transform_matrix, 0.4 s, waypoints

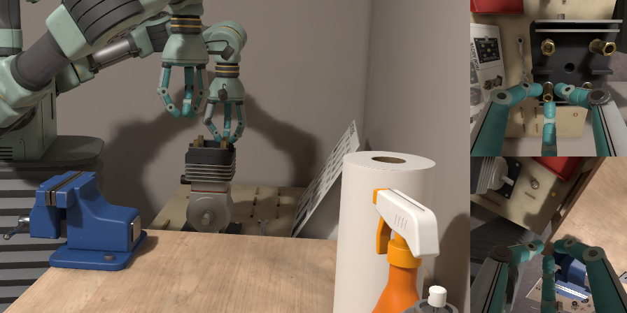R 399 -216 349, 0 0 -100, -25 -97 0, 16, tips 0 -16 147, 14 9 147, -14 8 146. L 521 47 250, 0 1 -100, -96 -27 0, 19, tips 0 17 145, 15 -9 146, -16 -8 146. Base. Camera 314 -1334 494, 16 97 -21, 99 -16 3
right matrix: 0.967 -0.254 -0.003 0.399 -0.254 -0.967 0.004 -0.216 -0.004 -0.003 -1.000 0.349; gripper: 0.016; thumb: 0.000 -0.016 0.147; index: 0.014 0.009 0.147; middle: -0.014 0.008 0.146
left matrix: 0.270 -0.963 0.003 0.521 -0.963 -0.270 0.008 0.047 -0.007 -0.005 -1.000 0.250; gripper: 0.019; thumb: 0.000 0.017 0.145; index: 0.015 -0.009 0.146; middle: -0.016 -0.008 0.146
base: 0.000 0.000 0.000

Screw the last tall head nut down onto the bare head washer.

right matrix: 0.967 -0.255 0.005 0.399 -0.255 -0.967 -0.001 -0.216 0.005 -0.001 -1.000 0.349; gripper: 0.017
left matrix: 0.276 -0.961 0.003 0.521 -0.961 -0.276 0.008 0.047 -0.007 -0.005 -1.000 0.258; gripper: 0.025; thumb: 0.000 0.020 0.146; index: 0.018 -0.010 0.146; middle: -0.017 -0.010 0.147
